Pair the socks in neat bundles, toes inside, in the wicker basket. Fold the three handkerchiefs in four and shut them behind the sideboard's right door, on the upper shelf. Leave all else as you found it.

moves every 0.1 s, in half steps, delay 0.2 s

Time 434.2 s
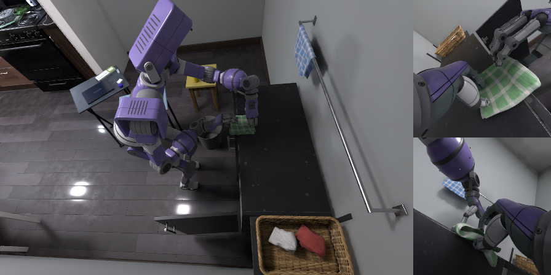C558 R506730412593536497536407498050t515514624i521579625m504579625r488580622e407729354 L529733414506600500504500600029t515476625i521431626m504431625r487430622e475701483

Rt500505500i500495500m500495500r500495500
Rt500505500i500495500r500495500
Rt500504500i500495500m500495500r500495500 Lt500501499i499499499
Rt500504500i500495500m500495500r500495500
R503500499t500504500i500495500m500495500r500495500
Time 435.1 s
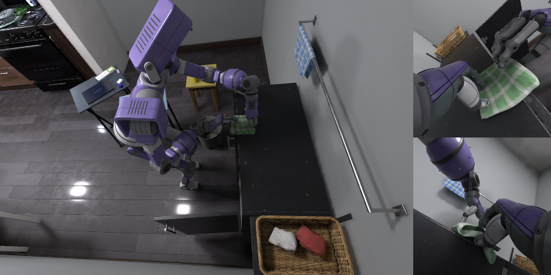C558 R506730412593536497536407498029t515523624i521567625m504567625r488567622e407729354 L529734414506600500504500600030t515475624i521430625m504431625r487431622e475701483

Rt500505500i500495500m500495500r500494500 Lt501488497i500507499m500504499r500502500
Rt500505500i500495500m500495500r500494500 Lt500496499i500504499r500503500
Rt500505500i500494500m499495500r500494500 Lt500502501i500500501m500501500r500503500
Rt499505500i500494500m499495500r500494500 Lt499505502
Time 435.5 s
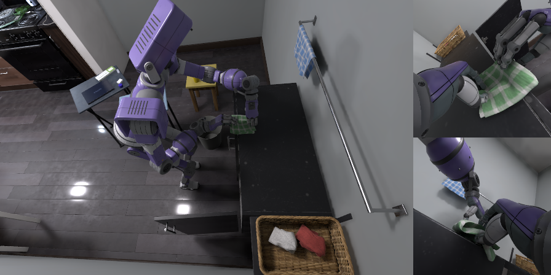C558 R506730412593536497536407498016t516529625i521561626m505560625r488560622e407729354 L529734414506600500504500600011t516463621i521437624m504435624r487436622e475701483

Rt499505500i500494500m500495500r500494500 Li500499501m500500501r500502500
Rt500505500i500494500m500495500r500494500 Lm500501501r500502500
Rt500505500i500494500m500495500r500494500 Lr500502500
Rt500506500i500493499m500495500r500495499 Lt500502501r500502500
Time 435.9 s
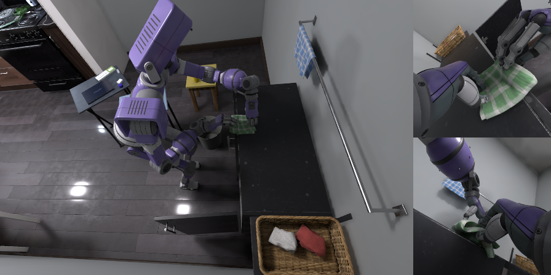C558 R506730412593536497536407498004t515535625i521554626m504554625r487552622e407729354 L529734414506600500504500600016t515467623i521437625m504436625r487439622e475701483

Rt500506500m500494500
Rt500505499i500496499m500499499
Rt501514496i499491497m501496498r500499500 Lm500501500
Rt502522491i498486494m501493496
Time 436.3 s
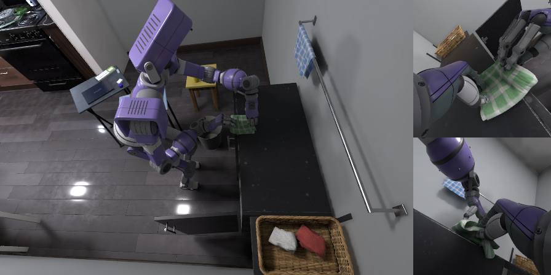C558 R506730412593536497536407498000t515536626i522551626m504551626r487548622e407729354 L529734414506600500504500600017t515469624i521437625m504437625r487441622e475701483

Rt503527489i497483493m501492496
Lr500501500
hold
R502500501i495486494
hold
R503502499
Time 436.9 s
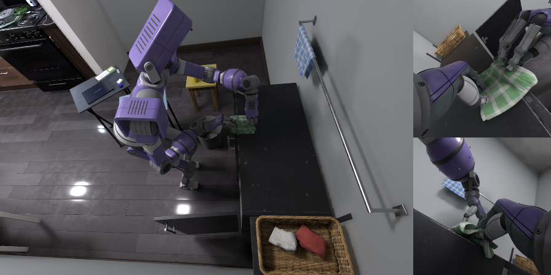C558 R506730412593536497536407498000t515535626i525548625m504551626r487548622e407729354 L529734414506600500504500600016t515469624i521437625m504437625r488442622e475701483

R503502499i498485493m500492496
hold
R502500501
R502502501
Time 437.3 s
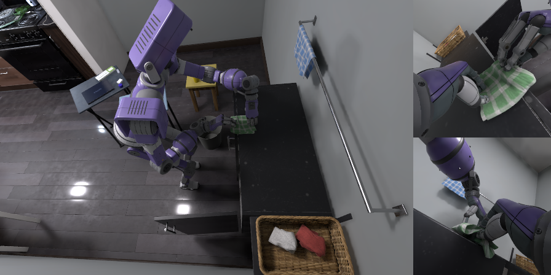C558 R507730412593536497536407498000t513536625i520550625m504550626r487547622e407729354 L529734414506600500504500600016t515469624i521437625m504437625r488442622e475701483

hold
hold
R502502501
hold
hold
